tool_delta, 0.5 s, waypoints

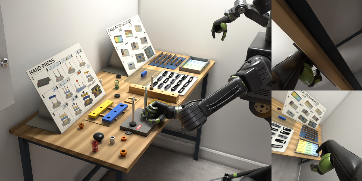R 493 597 1977, 0 100 -1, -69 0 72, 27, tips 15 18 125, 15 76 126, 7 44 74, -10 40 66, -21 39 60. L 57 787 1347, -76 2 -65, 65 6 -76, 9, tips 18 -30 107, 18 -65 108, 6 -43 73, -10 -40 65, -22 -40 58. Base. Camera 828, 1 43 90, 100 -2 0

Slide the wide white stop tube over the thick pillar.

R500500500500500500501t501500500i500500500m499500499r500500499l501500499 L401495497t500501500i501500500m500500501r500500501l501501501 B500500500
